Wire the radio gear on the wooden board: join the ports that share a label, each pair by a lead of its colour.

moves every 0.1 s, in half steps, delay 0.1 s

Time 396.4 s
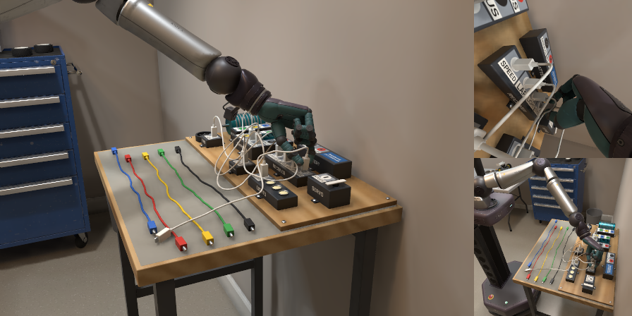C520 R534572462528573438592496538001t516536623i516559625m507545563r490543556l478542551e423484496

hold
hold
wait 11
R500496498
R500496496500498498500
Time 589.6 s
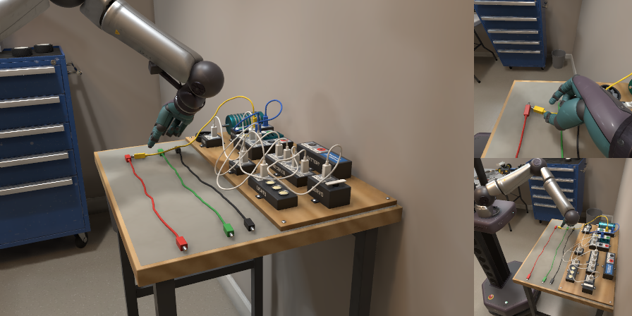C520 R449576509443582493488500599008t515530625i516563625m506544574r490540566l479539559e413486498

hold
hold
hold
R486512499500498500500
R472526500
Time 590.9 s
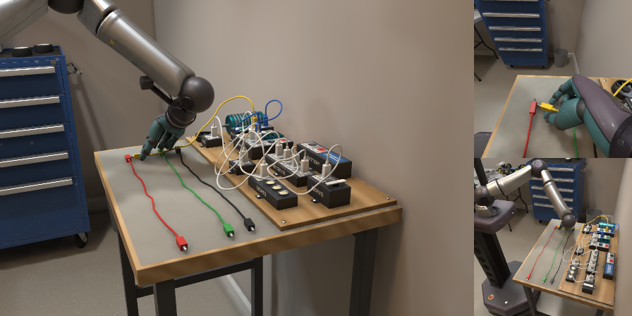C520 R443583509443582493487500599008t516530624i516563625m506544574r490540566l479539559e412489500

hold
Rt499506500i500495500
Rt499507499i501495500
Rt499508499i501495500
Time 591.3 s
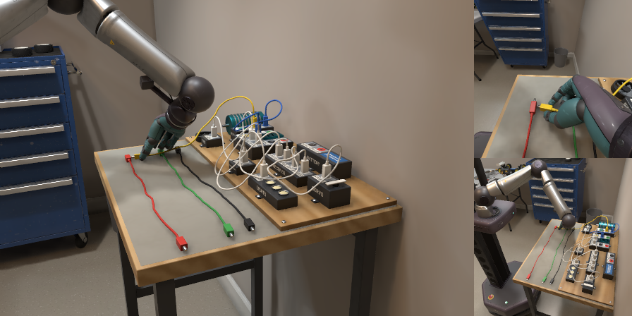C520 R444583509443582493487500599004t516532625i516558626m506544574r490540566l479539559e412489500

Rt499509497i501494498r500500499
Rt500519494i502485494m500500497r500500497l500500498
Rt501527490i504477490
Rt501529489i504477489m500500497r500500497l501500497
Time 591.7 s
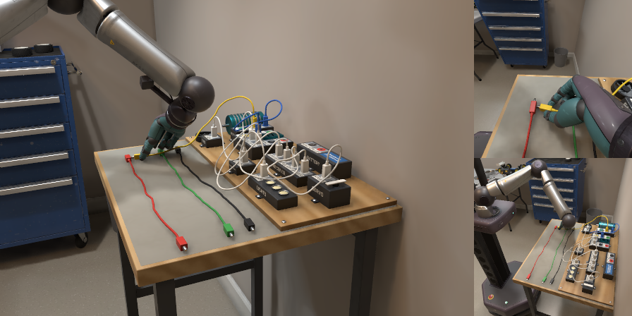C520 R444583509443582492487500599002t516533625i516555625m506544573r490540565l479539559e412490500

Ri504478490m500500497r500500497
Rm500500497r500500497l501501498
Rm500500497r500500497l500500498
Rm500500497r500500497l500500498
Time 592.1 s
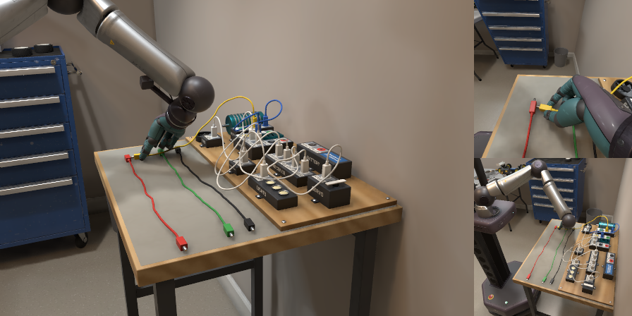C520 R444583509443582492487500599001t516533625i517554625m506544569r490540562l479540556e412490500

hold
Rm500500497r500501497l500501498
R498494500
R498480500
R504456500502504494500m500501498r500501499l500501499
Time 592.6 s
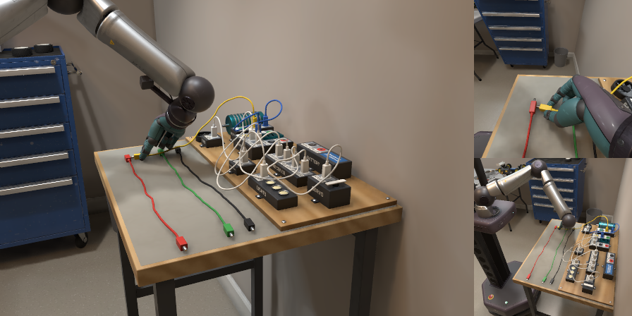C520 R443583509443582492487500599001t516533625i517554625m506544565r490540558l479540553e412489500

R514430499503512482500t503520493i502483493e464442496
R526418500504518470500t504514496i501489496m500501498r499501499l500501499e448428495
R534416502504522462500i502488496r499501499e440426494
R542424503502524460500e438434494
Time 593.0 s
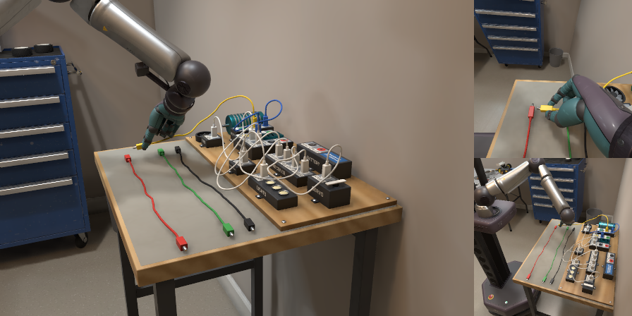C520 R445575509450586496492500600001t514534625i516555626m506545563r490541557l478542552e407482499

R548434505499526458500r500502499
R551444507497526458500
R551450507497526456500t503514496
R551456509495526456500
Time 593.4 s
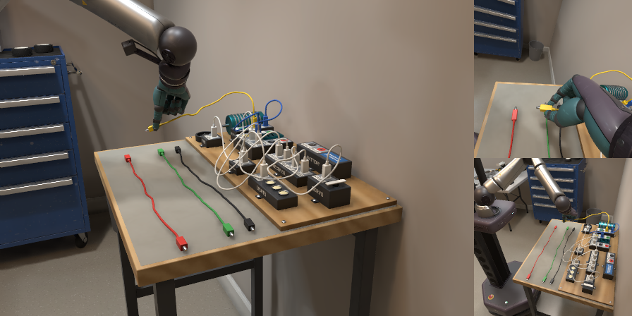C520 R454564511471596502506500600002t515534625i517556626m506545562r490543556l478542551e397472498

R551460509493526456500e434484506
R553464511491526456500e432494510
R551468511491526456500t503515495i502486494e433504514
R551470515489526459500e435510516
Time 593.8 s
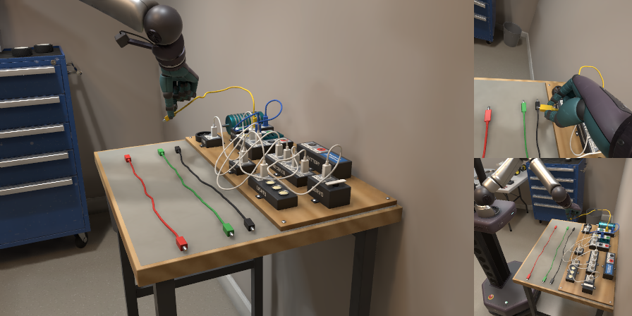C520 R463558512494600501521500598002t515534625i517556626m506545562r490543556l478542551e387468499

R551472517487526459500t503518495i502484494e437520518
R553476519485526459500t503520494i502482493e439530522
R553478523485526459500t503522492i503480491e441542526
R556482527483526459500t504524491i505477490
